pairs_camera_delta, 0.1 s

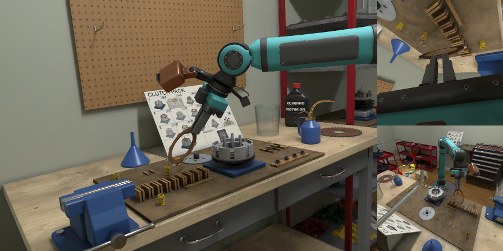R 22 7 903, -44 81 38, 19 50 -85, 11. Camera 361, -8 -98 -19

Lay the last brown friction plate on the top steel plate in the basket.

position x=+58 y=-8 z=+37 rotation rx=-5.8 ry=+1.5 rz=+13.2 grip=-11
